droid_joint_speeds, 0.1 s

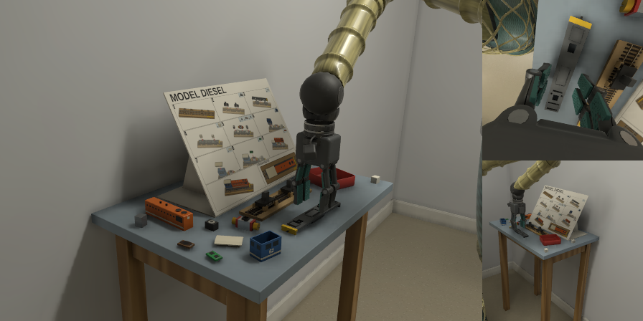R joints 121 48 36 139 -99 -56 -171, 474 -210 49, 0 -1 -100, 97 -26 0, 51. Torso joints 672. Camera 268 616 395, 40 -86 -30, -90 -43 1

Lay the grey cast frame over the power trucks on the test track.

[-0.15, -0.09, -0.03, -0.05, -0.16, 0.09, 0.11, 0.54, -0.001]
